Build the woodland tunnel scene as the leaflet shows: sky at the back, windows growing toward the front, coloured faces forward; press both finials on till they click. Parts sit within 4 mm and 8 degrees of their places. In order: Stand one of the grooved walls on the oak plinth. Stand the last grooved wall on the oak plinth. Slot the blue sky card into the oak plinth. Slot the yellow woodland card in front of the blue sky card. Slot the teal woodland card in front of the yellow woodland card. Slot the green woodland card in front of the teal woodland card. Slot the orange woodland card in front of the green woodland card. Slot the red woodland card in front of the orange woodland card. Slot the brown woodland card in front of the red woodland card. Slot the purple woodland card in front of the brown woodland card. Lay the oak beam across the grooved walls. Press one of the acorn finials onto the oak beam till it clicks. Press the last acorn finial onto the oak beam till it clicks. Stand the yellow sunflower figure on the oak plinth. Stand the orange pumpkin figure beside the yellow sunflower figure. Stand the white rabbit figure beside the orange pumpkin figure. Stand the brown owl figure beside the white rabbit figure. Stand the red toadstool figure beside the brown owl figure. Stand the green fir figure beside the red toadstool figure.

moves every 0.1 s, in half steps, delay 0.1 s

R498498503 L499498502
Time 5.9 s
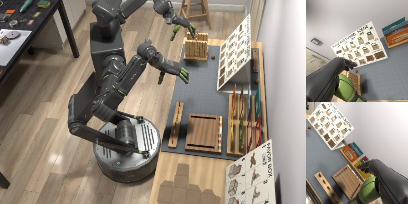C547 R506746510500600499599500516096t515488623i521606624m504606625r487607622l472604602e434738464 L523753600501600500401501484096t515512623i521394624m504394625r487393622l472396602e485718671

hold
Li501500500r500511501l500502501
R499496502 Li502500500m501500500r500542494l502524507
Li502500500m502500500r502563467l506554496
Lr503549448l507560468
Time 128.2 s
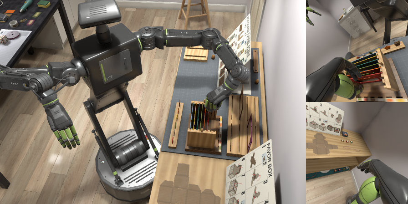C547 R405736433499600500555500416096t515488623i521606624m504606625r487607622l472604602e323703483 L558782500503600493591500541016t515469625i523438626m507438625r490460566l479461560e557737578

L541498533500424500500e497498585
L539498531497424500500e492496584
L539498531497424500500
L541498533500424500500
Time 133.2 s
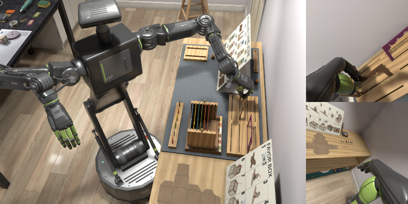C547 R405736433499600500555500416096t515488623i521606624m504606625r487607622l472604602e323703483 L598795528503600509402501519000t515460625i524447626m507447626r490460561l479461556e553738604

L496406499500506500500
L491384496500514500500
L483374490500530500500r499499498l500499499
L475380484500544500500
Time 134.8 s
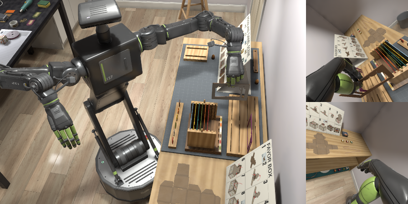C547 R405736433499600500555500416096t515488623i521606624m504606625r487607622l472604602e323703484 L572757510512599497529499596000t515461625i524448626m506447626r490458559l478459554e554732599

L459498472501576498500e512492437
L459498472498576499500e509490437
L459498475498576499500
L457498473500576497500
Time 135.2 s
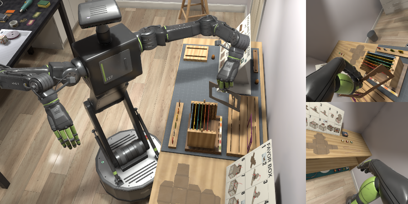C547 R405736433499600500555500416096t515488623i521606624m504606625r487607622l472604602e323703483 L562756502509599490581499559000t515461625i524448626m506447626r490458559l478459554e557730585

L457500473500576497500
L459498472498576499500
L460498473498572499500e491490418
L463500475500566497500
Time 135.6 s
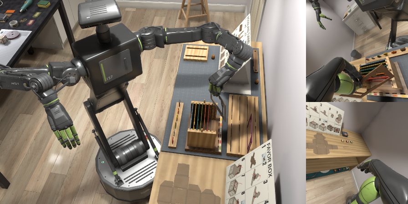C547 R405736433499600500555500416096t515488623i521606624m504606625r487607622l472604602e323703484 L553757496503599486600498508000t515461625i524448626m506447626r490458559l478459554e556730568

L472508484500550497500
L482514491500530500500
L494510498500514500500
L499504502
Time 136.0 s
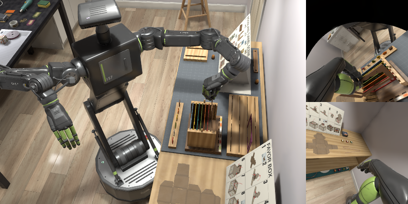C547 R405736433499600500555500416096t515488623i521606624m504606625r487607622l472604602e323703484 L549759493500599486598497482000t515461625i524448626m506447626r490458559l478459554e555730560

hold
hold
hold
L499504502500498500500t500492497
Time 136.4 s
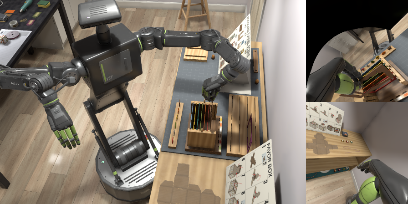C547 R405736433499600500555500416096t515488623i521606624m504606625r487607622l472604602e323703484 L549759493500599486598497481000t515461625i524448626m506447626r490458559l478459554e555730560

L498510503
hold
L500502503500498500500
L500504503
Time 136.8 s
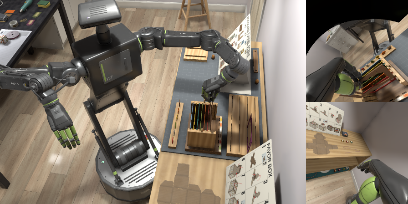C547 R405736433499600500555500416096t515488623i521606624m504606625r487607622l472604602e323703484 L549761493500599486598497483000t515461625i524448626m506447626r490458559l478459554e555731561

L500510503
L499510504
L499508504
L500504507
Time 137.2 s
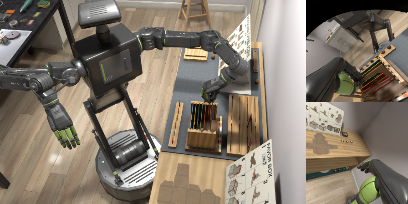C547 R405736433499600500555500416096t515488623i521606624m504606625r487607622l472604602e323703484 L549763493500599486598497483000t515461625i524448626m506447626r490458559l478459554e555732561

L500500507
L500502507
L499506504501500498500
L499510502
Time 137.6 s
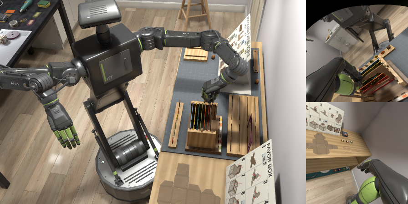C547 R405736433499600500555500416096t515488623i521606624m504606625r487607622l472604602e323703484 L549764494501599486598497483000t515461625i524448626m506447626r490458559l478459554e555732562

L498512499
L500508500502500501500
hold
hold
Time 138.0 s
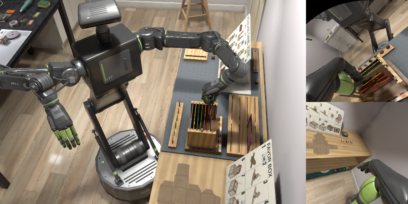C547 R405736433499600500555500416096t515488623i521606624m504606625r487607622l472604602e323703484 L549766494500599487598497483000t515461625i524448626m506447626r490458559l478459554e555733562

hold
hold
hold
L499498504
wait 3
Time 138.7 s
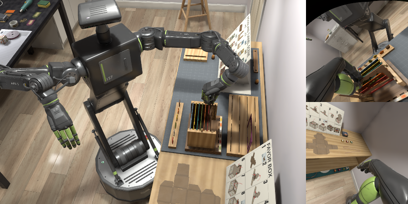C547 R405736433499600500555500416096t515488623i521606624m504606625r487607622l472604602e323703484 L549766494500599487598497483000t515461625i524448626m506447626r490458559l478459554e555733562

L505512496503500500500
L509526492508500499500
L509534492508500499500
L506540495507500500500e495510484
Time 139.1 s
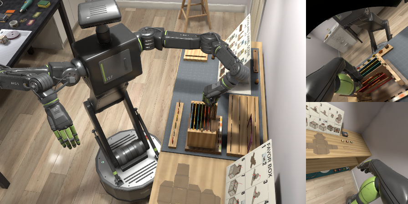C547 R405736433499600500555500416096t515488623i521606624m504606625r487607622l472604602e323703484 L551771492501600492598498483000t515461625i524448626m506447626r490458559l478459554e555735558

L504552498e498514493
L502560501
L500560503499500502500
L499554504
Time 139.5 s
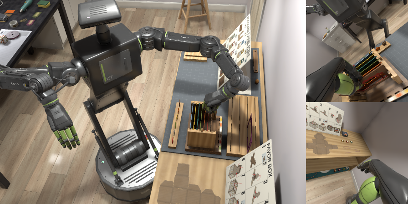C547 R405736433499600500555500416096t515488623i521606624m504606625r487607622l472604602e323703484 L551785492499600493599500483000t515461625i524448626m506447626r490458559l478459554e554739558

L500542503
L500528503500500500500t501494499i499503499m500502499
L502512501t500498500i500501500m500501500
L502502501t500501500i500499500m500499500
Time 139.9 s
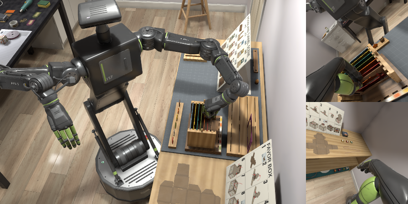C547 R405736433499600500555500416096t515488623i521606624m504606625r487607622l472604602e323703484 L552790492499600493599500483000t515461625i524447626m506447626r490458559l478459554e554742558

L502498501t500503499i500496500m500497499
Lt500505500i500495500m500495500
Lt500504500i500494500m500495500r500501503l500500502
Lt500501500i500497499m500497500r500502503
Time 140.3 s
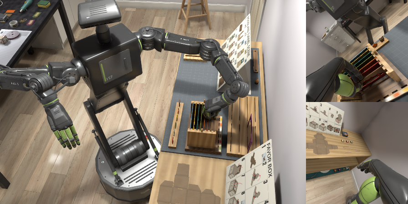C547 R405736433499600500555500416096t515488623i521606624m504606625r487607622l472604602e323703484 L552790492499600493599500483008t515466625i524442626m506442626r490459560l478459555e554742557

Lr500502504l501502503
Lr500501503l501502503
L500494503500498500500l501501503
L502474501500494500500r500500502l500500502
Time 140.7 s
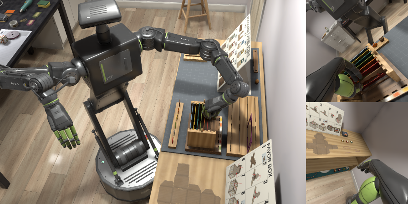C547 R405736433499600500555500416096t515488623i521606624m504606625r487607622l472604602e323703484 L552790492499600493599500484008t515465625i524441625m506441625r490461564l479461558e554742557

L507456500500484500500t500504500i500496500m500496500l500500502
L518466496499462502500r500499501e506486522
L530486493499440502500r500499501e509492534
L538496493500428500500e511500543
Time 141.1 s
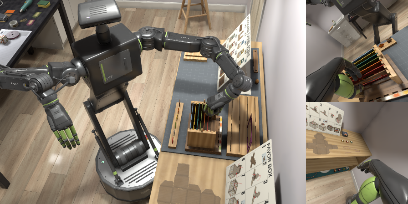C547 R405736433499600500555500416096t515488623i521606624m504606625r487607622l472604602e323703484 L556784491500600493600500510016t515469625i524438625m506438625r490460566l478461560e555740562

L537498490500426500500e507502550
L537498490497426500500e509498549
L536500492498426499500e506496552
L536498492498426499500e505494546
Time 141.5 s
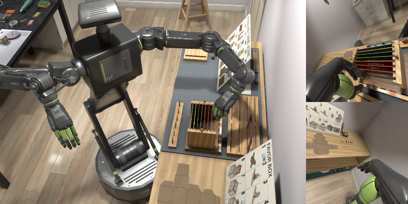C547 R405736433499600500555500416096t515488623i521606624m504606625r487607622l472604602e323703484 L564784488504600495580500561016t515469625i524438625m506437625r490460566l479461560e557739572

L536496489498424499500
L537498490498424499500
L537498490498426499500
L536498489498426499500
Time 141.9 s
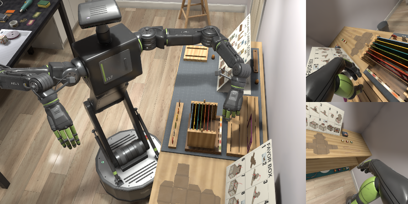C547 R405736433499600500555500416096t515488623i521606624m504606625r487607622l472604602e323703484 L572784486507600497535500594016t515469625i524438625m506437625r490460566l479461560e557738580

L534498488498426499500
L534498491498426499500
L534498491500426500500e499484494
L536498489500426500500e500484480
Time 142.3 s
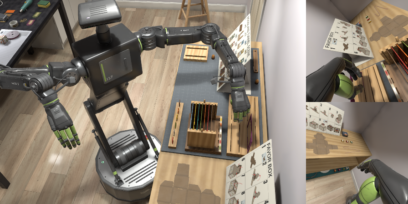C547 R405736433499600500555500416096t515488623i521606624m504606625r487607622l472604602e323703484 L580784483507600501480500598016t515469625i524438625m506437625r490460566l479461560e557736581

L535498486501426498500e499488467
L537498487501424498500e498488456
L537496487501424498500
L537498490501424498500
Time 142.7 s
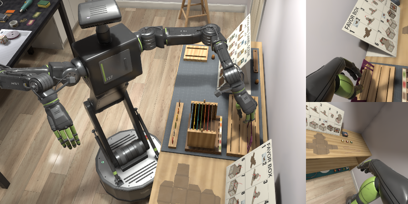C547 R405736433499600500555500416096t515488623i521606624m504606625r487607622l472604602e323703484 L590784480506600505427500568016t515469625i524438625m506437625r490460566l479461560e557733572

L537498490501426498500
L534500491501428498500
L532502491503434500500
L521518496503456500500
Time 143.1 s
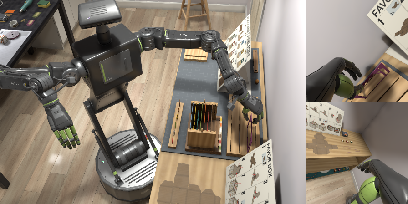C547 R405736433499600500555500416096t515488623i521606624m504606625r487607622l472604602e323703484 L597785478502600508403500525016t515469625i524438625m506437625r490460566l479461560e554733558

L508534499501478498500
L502526504
hold
hold
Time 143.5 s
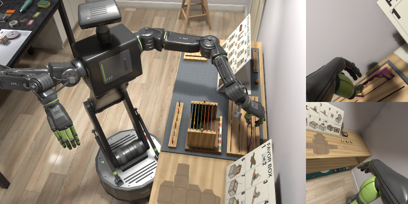C547 R405736433499600500555500416096t515488623i521606624m504606625r487607622l472604602e323703484 L598789478503600508402501519016t515469625i524438625m506437625r490460566l479461560e553735554

L499498502
L499500502
L499514502e499500492
L499528502502498501500t500498500
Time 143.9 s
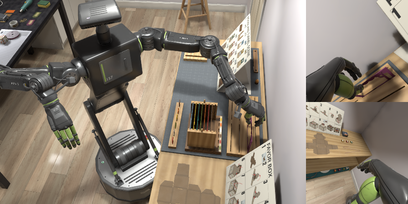C547 R405736433499600500555500416096t515488623i521606624m504606625r487607622l472604602e323703484 L598791478502600508402501519016t515469625i524438625m506437625r490460566l479461560e553735554

L500532500t501494499i500501500m500502499r500500499l500500499
L499530502500500500500t500499500i500502500m500502500r500500501l501500500
L499518502r500500501
Lt500502500
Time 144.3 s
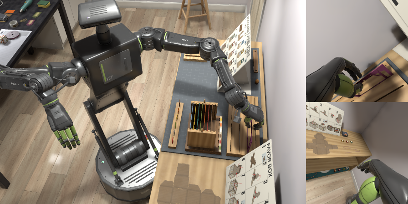C547 R405736433499600500555500416096t515488623i521606624m504606625r487607622l472604602e323703484 L598797478502600509402500519012t515466624i524439625m506439625r490460566l479461560e553738553

hold
Lt500495500i500504500m500505500
hold
Lt500495500i500504500m500505500
Lt500495500i500504500m500505500
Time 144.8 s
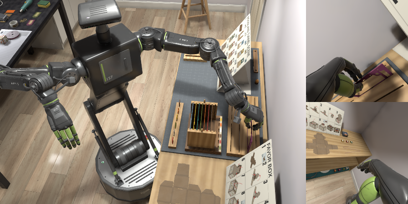C547 R405736433499600500555500416096t515488623i521606624m504606625r487607622l472604602e323703484 L598797478502600509402500519005t515463625i524443625m506444625r490460567l479461560e553738553

Lt500495500i500504500m500505500
Lt500495500i500505500
Lt500497499i500501500m500502499r500500499
Lt501493497i499501499m500503498r500500497l500500498
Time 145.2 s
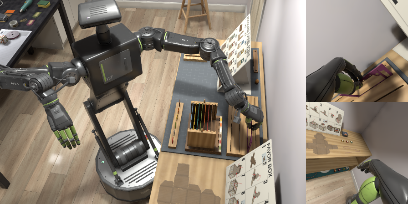C547 R405736433499600500555500416096t515488623i521606624m504606625r487607622l472604602e323703484 L598797478502600509402500519000t515461625i524447626m506447626r490460566l479461560e553738553

Ll500500497
Lt501492498i499503499m500505498r500500497
Lr500500497l500500497
hold
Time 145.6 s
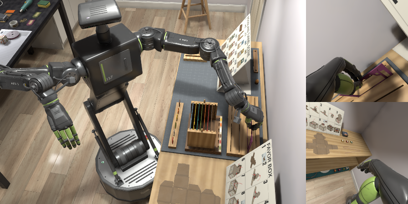C547 R405736433499600500555500416096t515488623i521606624m504606625r487607622l472604602e323703484 L598797478502600509402500519000t515460625i524446625m507447626r490460562l479461557e553738553

hold
L500470503r500499498l500499498
L499438502
L496404502500506500500
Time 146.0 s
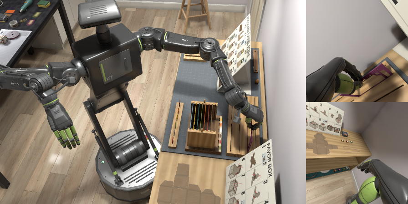C547 R405736433499600500555500416096t515488623i521606624m504606625r487607622l472604602e323703484 L598793478502600509402500519000t515460625i524446625m507447626r490460560l478460554e553736553

L492386504500514500500e502450517
L486374509500528500500r500499499e505446534
L477380511500544500500e507456540
L469402512502562501500e508468553
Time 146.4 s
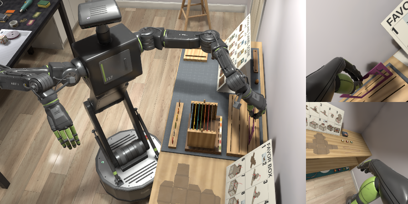C547 R405736433499600500555500416096t515488623i521606624m504606625r487607622l472604602e323703484 L595766479504600508408501539000t515460625i524446626m507447626r490459559l478460554e554725560

L465436514502572501500
L464462515500576500500
L462482514500576500500
L462494514502574501500
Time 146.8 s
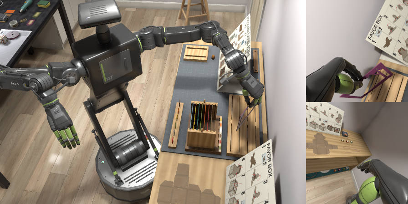C547 R405736433499600500555500416096t515488623i521606624m504606625r487607622l472604602e323703484 L588757481508599506436500577000t515460625i524446626m507447626r490458559l478460554e556725572

L462498514502576501500
L462498514500576500500
L462498517500576500500e502512517
L462500517500574500500e501506508
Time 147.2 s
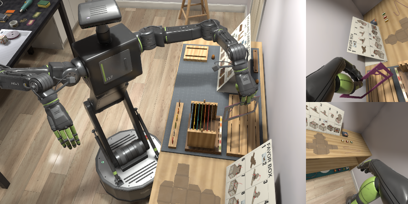C547 R405736433499600500555500416096t515488623i521606624m504606625r487607622l472604602e323703484 L579756484512599502494499600000t515460625i524446626m507447626r490458559l478460554e557728578

L462500514500576500500
L462500514500578500500
L462500514500578500500
L462500514501576498500
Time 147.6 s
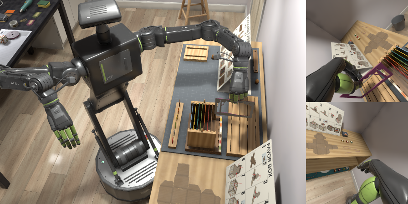C547 R405736433499600500555500416096t515488623i521606624m504606625r487607622l472604602e323703484 L572756486511599496543499590000t515460625i524446626m507447626r490458559l478460554e557730576

L462500514501576498500
L461498516501576498500e497496458
L461500516501576498500e494492458
L462498514498576499500
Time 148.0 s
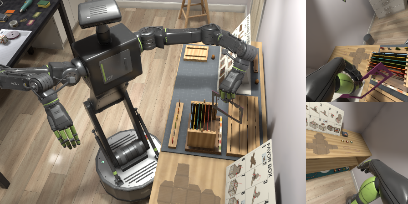C547 R405736433499600500555500416096t515488623i521606624m504606625r487607622l472604602e323703484 L563757489508599490588498547000t515460625i524446626m507447626r490458559l478460554e556730569

L462500514498576499500
L464498515500574497500
L468500513501566498500
L476508509500548500500
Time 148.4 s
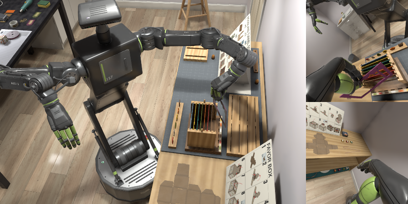C547 R405736433499600500555500416096t515488623i521606624m504606625r487607622l472604602e323703484 L556757491503599486600497501000t515460625i524446626m507447626r490458559l478460554e555730560

L485516506500530500500
L492512507500514500500
hold
hold
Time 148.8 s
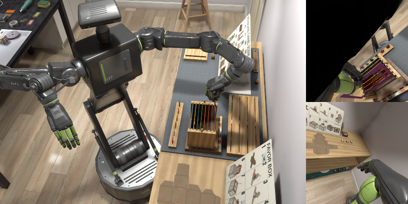C547 R405736433499600500555500416096t515488623i521606624m504606625r487607622l472604602e323703484 L553759492500599485598497482000t515460625i524446626m507447626r490458559l478460554e554731558

hold
hold
L500502500501506498500
L503506500503512500500
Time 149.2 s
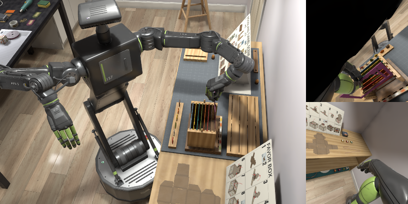C547 R405736433499600500555500416096t515488623i521606624m504606625r487607622l472604602e323703484 L553759492500599485598497480000t515460625i524446626m507447626r490458559l478460554e554731557

hold
L500502503
L499504504e500496503
L499510504498502499500
